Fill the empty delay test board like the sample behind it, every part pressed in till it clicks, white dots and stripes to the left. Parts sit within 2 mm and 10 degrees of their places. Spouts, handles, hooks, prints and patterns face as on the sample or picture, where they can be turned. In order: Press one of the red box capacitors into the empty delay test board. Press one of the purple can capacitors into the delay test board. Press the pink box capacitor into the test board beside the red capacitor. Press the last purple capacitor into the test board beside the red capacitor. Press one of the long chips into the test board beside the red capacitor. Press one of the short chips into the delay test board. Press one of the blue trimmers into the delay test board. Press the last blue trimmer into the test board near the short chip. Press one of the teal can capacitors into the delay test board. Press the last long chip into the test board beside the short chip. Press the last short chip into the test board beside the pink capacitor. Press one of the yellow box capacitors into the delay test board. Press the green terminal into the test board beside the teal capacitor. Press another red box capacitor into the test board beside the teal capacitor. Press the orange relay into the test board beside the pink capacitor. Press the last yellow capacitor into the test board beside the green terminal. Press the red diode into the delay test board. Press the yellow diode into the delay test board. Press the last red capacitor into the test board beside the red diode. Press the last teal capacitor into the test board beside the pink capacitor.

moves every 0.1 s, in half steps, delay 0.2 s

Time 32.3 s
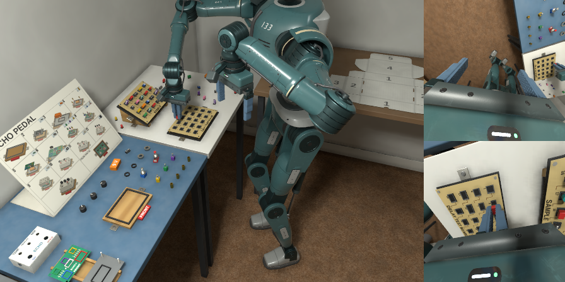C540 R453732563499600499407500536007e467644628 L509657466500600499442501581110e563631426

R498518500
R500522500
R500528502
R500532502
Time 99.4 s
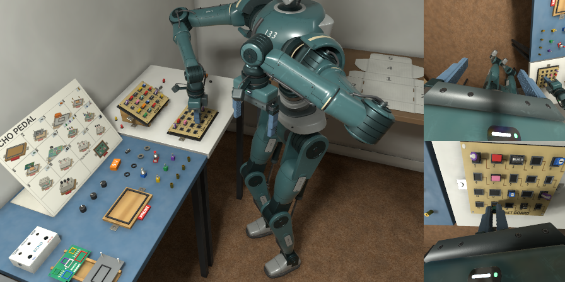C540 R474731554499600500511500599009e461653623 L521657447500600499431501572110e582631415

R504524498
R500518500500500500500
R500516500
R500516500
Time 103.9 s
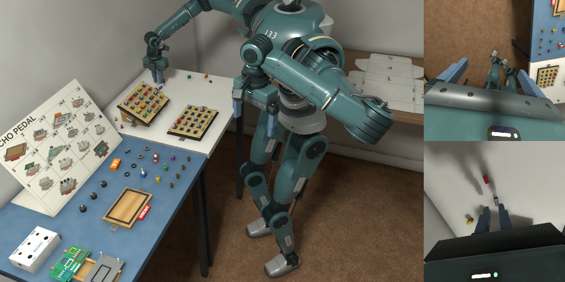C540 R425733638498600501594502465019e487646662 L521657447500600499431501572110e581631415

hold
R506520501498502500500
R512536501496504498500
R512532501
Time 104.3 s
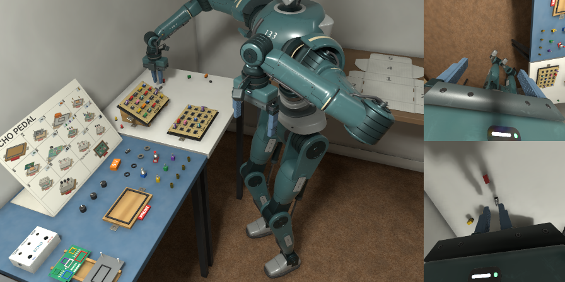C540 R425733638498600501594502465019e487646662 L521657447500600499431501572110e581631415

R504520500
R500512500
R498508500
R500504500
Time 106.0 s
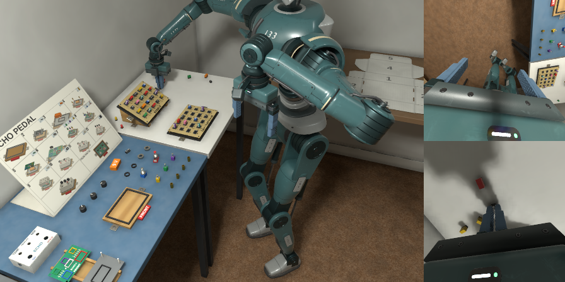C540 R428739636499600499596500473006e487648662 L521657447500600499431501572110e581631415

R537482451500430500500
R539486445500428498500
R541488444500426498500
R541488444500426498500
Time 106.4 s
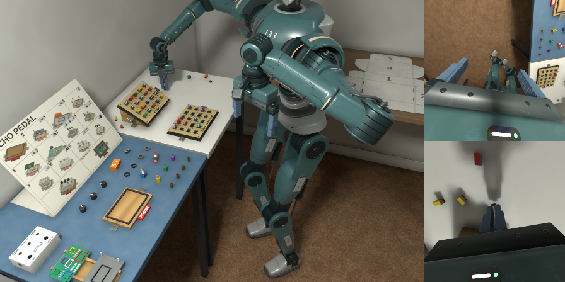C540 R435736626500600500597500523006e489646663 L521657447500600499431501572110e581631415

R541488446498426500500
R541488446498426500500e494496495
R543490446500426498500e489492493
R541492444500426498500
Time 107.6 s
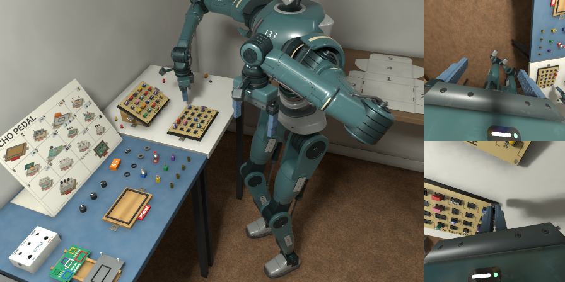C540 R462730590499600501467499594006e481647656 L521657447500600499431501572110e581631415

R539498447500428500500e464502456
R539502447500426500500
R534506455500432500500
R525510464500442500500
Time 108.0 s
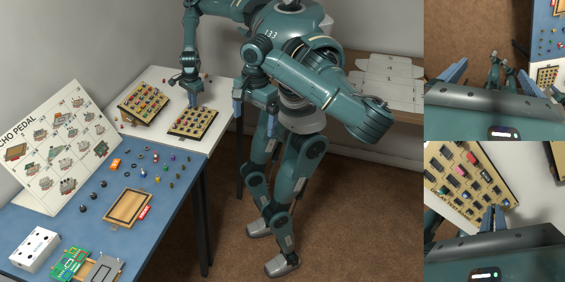C540 R470729580499600501427499568006e475647650 L521657447500600499431501572110e582631415

R516510477498460500500
hold
R502502498500496498500
hold
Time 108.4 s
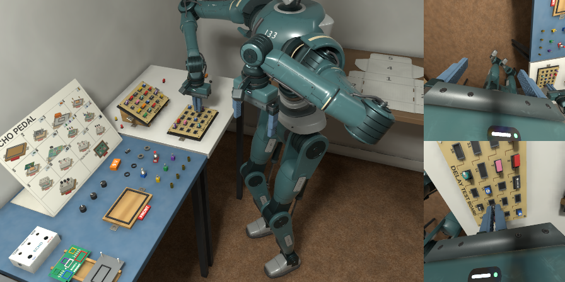C540 R474731574498600500407498536006e470649642 L521657447500600499431501572110e582631415

hold
R502512500498502500500
R504522500
R504524500
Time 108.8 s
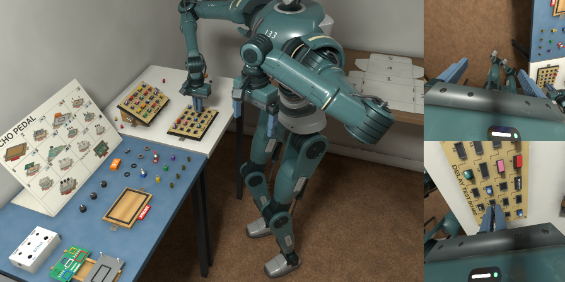C540 R475732573499600500407499536006e470650642 L521657447500600499431501572110e582631415

R500518498
R500516500
R500516500
R500522500
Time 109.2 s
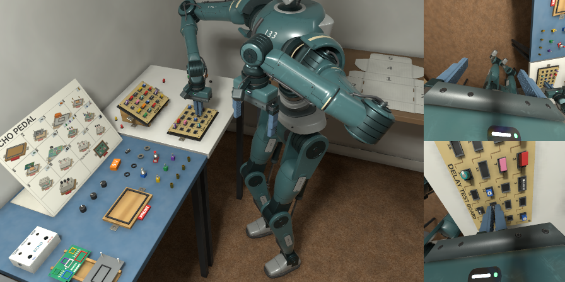C540 R475736573499600499407499537006e469652641 L521657447500600499431501572110e582631415

R500524500
R500514500
R500504500
R500502500
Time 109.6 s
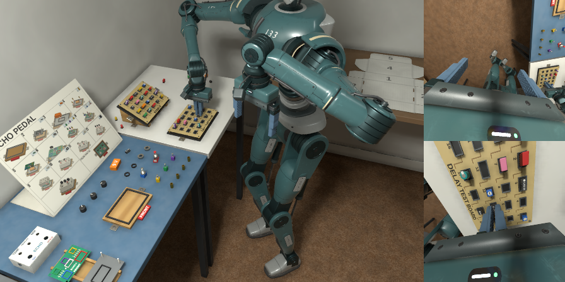C540 R475736573499600500407499537006e469652641 L521657447500600499431501572110e582631415

hold
hold
hold
R500500500500500500513
hold
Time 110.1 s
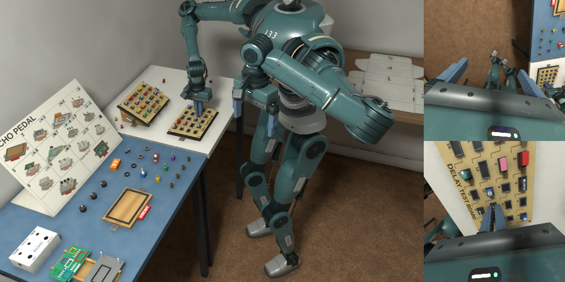C540 R475736573499600499407499537006e470652642 L521657447500600499431501572110e582631415

hold
hold
R500496502
R499478506500492500500e501480508
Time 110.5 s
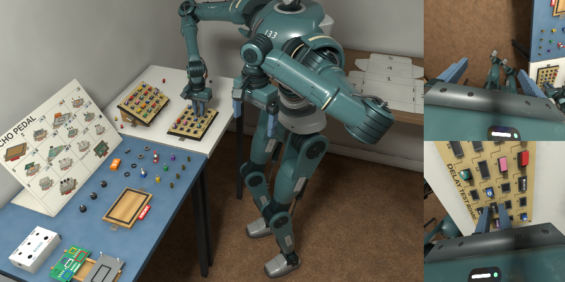C540 R475736573499600499407499537019e470652642 L521657447500600499431501572110e582631415

R501458514500482500500
R502446538500472498500
R506448565502468498500
R508462583502466500500
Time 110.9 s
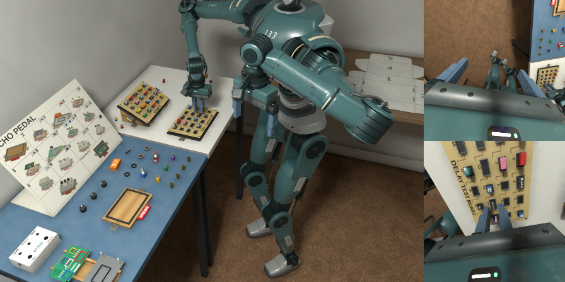C540 R475730576499600499404499528019e472647647 L521657447500600499431501572110e582631415

R511478593502464500500
R511490595502464500500
R511498595502464500500
R513506598502464500500
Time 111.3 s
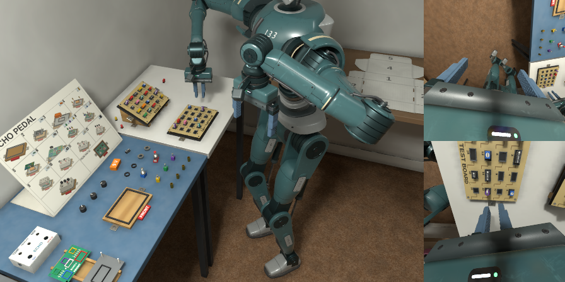C540 R477723594499600500400499503019e491642665 L521657447500600499431501572110e582631415

R513510598502464500500
R513514596502464498500
R513516594502464498500
R513520594500464500500e599494515
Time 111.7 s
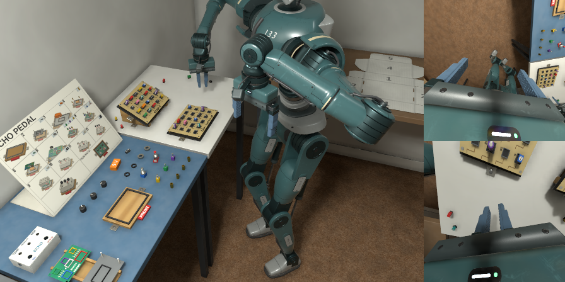C540 R480724614498600500403499477019e515642676 L521657447500600499431501572110e582631415

R514522590500464500500e592496509
R514524588502464500500
R511526579502466500500
R510526565500470500500
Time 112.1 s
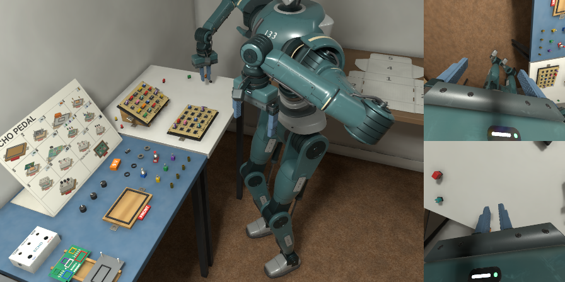C540 R483729633498600500412499453019e534640678 L521657447500600499431501572110e582631415

R508522547500476502500
R504514526500486500500
R501504508502494500500
R500500500
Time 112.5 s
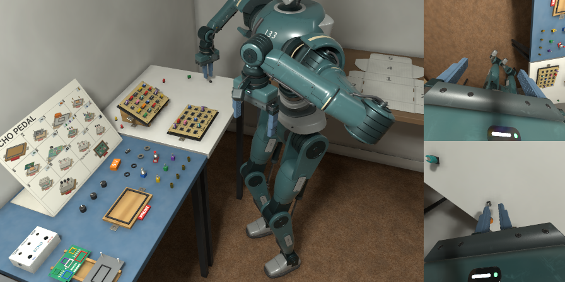C540 R485734646497600500423498436019e539638678 L521657447500600499431501572110e582631415

hold
R502502500
R510516501498496498500
R516530499496492496500
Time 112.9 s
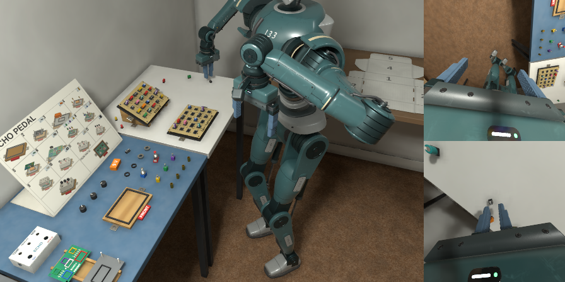C540 R485734646497600501424498435019e539637678 L521657447500600499431501572110e582631415

R512528499496494498500e492506501
R504520500e494510499
R500512500
R500508500
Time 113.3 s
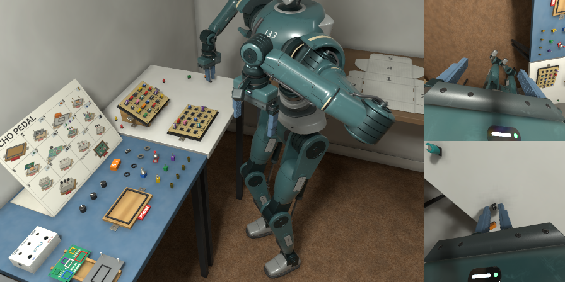C540 R487739646499600499427499432019e537638678 L521657447500600499431501572110e582631415

hold
hold
hold
hold
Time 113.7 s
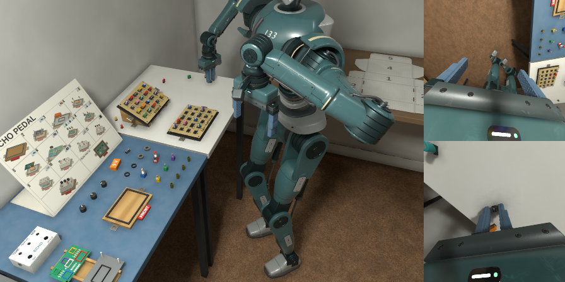C540 R487741646499600499427498432019e536639678 L521657447500600499431501572110e582631415

R500500500500500500481
hold
hold
hold
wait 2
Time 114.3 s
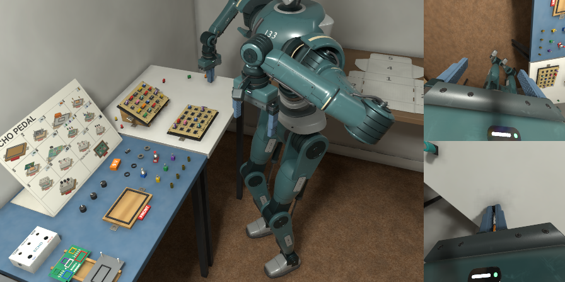C540 R487741646499600499427498432006e536639678 L521657447500600499431501572110e582631415

R498498496500502500500
R494486481500508500500
R486472460500516500500
R476470433500526500500
R470474413500530500500
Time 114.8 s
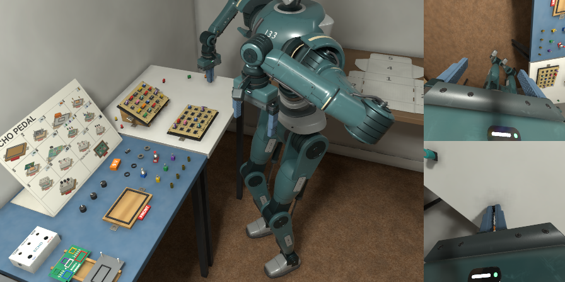C540 R486738642499600499422498437006e535639678 L521657447500600499431501572110e582631415

R467478403500532500500
R465482398500532500500
R465486398500532500500
R465488396500534502500
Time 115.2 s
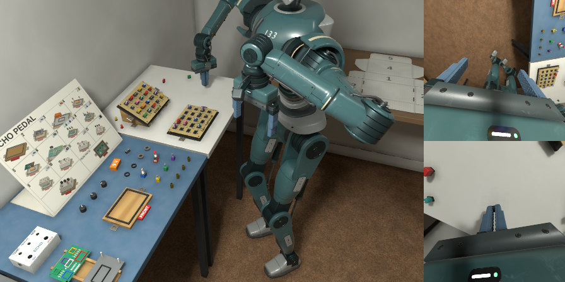C540 R479733622499600499410499456006e517642676 L521657447500600499431501572110e581631415

R467488397500534502500
R467490397500534500500
R467492397498532500500
R467494397498532500500
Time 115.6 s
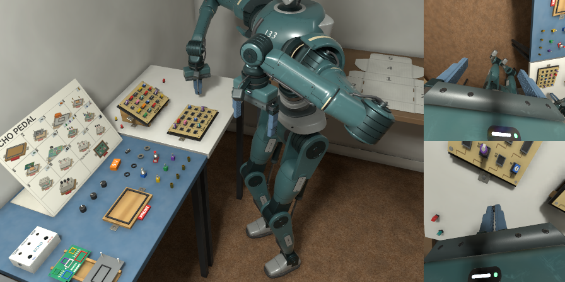C540 R472730601499600500402499479006e491644665 L521657447500600499431501572110e581631415

R467494397498534502500e413506416
R469496399500534502500e422508408
R469498399500532500500e432508407
R471500399498532500500
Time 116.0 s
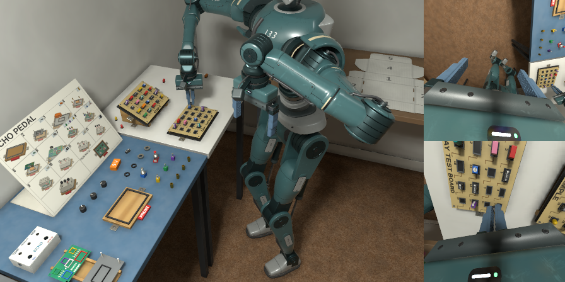C540 R465729579498600500400498504006e472645647 L521657447500600499431501572110e582631415

R471500403498532500500
R474504409498530500500
R479510426500528500500
R487514447500522502500
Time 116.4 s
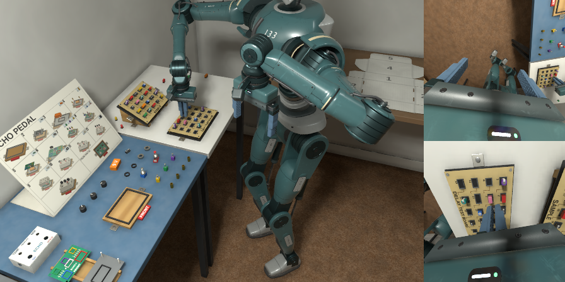C540 R459729558499600500404499527006e462649627 L521657447500600499431501572110e582631415

R493510471498512502500
hold
hold
R500500500
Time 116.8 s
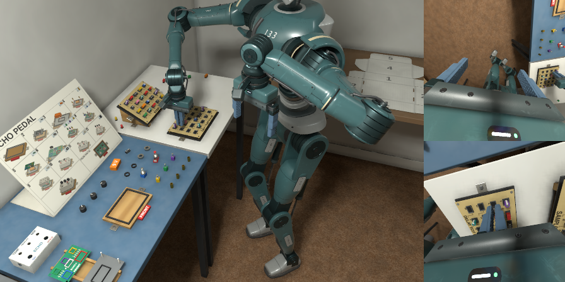C540 R457731551499600500407499537006e460651620 L521657447500600499431501572110e582631415

R500502500
R502512500
R504522500500500498500
R502524500
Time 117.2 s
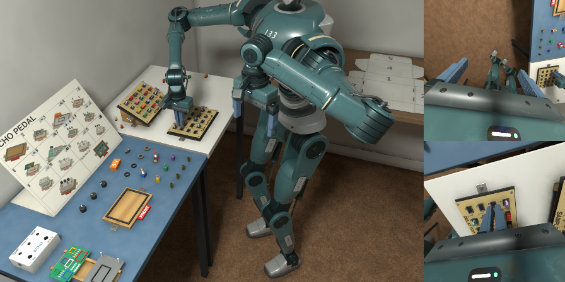C540 R457732551499600499407499537006e460652620 L521657447500600499431501572110e582631415

R500520500
R500518500
R500518500
R500526502
